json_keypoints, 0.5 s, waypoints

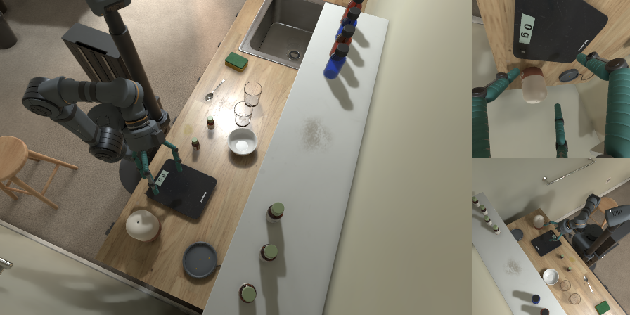R 235 402 124, 45 42 -79, -82 54 -19, 128. Camera 415 725 959, -39 -14 -91, -39 92 3
{"arm": {"points": [180.6, 352.1, 218.5, 295.7, 362.6, 137.7, 174.0, 442.2, 110.3]}}

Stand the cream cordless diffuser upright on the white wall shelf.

{"arm": {"points": [304.4, 288.6, 196.9, 422.5, 347.8, 147.4, 289.7, 380.3, 90.8]}}
